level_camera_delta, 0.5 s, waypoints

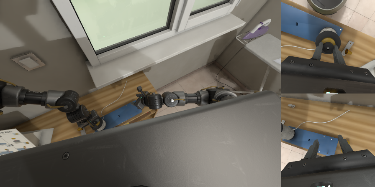R -39 677 288, -55 75 37, 56 0 83, 60. L -303 709 139, 0 100 0, -80 0 -60, 32. Base. Camera 849, 0 90 44, 100 0 0

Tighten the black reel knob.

R500500500 L500500499500501500510 B500500500
